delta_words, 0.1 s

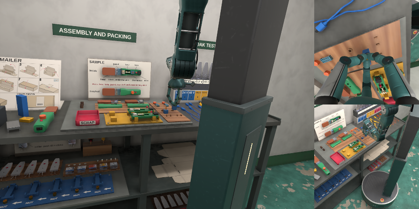R 124 276 1050, 0 100 0, -53 0 -85, 0, tips 0 -7 152, 8 5 152, -8 4 152. Base. Camera 357, 2 27 96, 100 -8 0

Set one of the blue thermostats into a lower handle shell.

R left 35 up 21 near 32 cw 1t500511494i485492490m515491490 B500500500
